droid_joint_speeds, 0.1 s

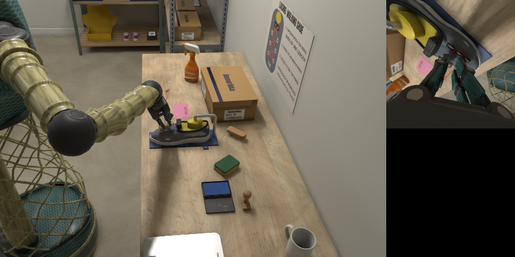R joints 86 98 71 130 -111 -48 -38, 519 -475 115, 39 17 -91, -90 26 -34, 17. Torso joints 781. Base. Camera -181 -1414 1032, 53 57 -63, 75 -66 4

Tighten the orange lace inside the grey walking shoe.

[0.00, -0.02, -0.01, -0.01, -0.01, 0.01, 0.01, 0.85, 0.000, 0.000, 0.000, 0.00]
